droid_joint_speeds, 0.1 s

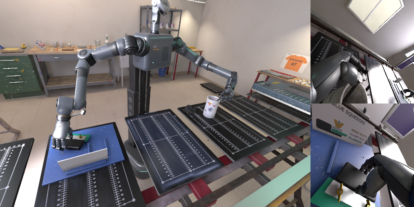R joints -52 57 20 90 56 -36 28, 174 -721 31, -15 10 -98, 66 -73 -17, 46, tips 14 14 124, 26 76 125, 6 77 125, -15 78 121. L joints 26 56 -26 75 131 -66 9, 570 228 193, -38 -90 -23, -91 31 27, 0, tips 17 -39 124, 24 -54 124, 6 -52 125, -14 -43 56. Torso joints 829. Base. Camera 884 -807 648, -60 63 -50, 69 72 8

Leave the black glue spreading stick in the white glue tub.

[-0.03, 0.00, 0.03, 0.02, 0.01, 0.00, 0.00, 0.66, -0.020, -0.140, 0.025, 0.005, 0.071, 0.010, 0.000, 0.041, 0.005, 0.000, 0.020, 0.000, 0.00, 0.00, 0.00, 0.00, 0.01, -0.01, -0.01, 1.00, -0.010, 0.071, 0.020, 0.000, -0.036, 0.010, 0.000, -0.041, 0.016, 0.000, 0.000, 0.000, 0.000, 0.000, 0.000, 0.00]
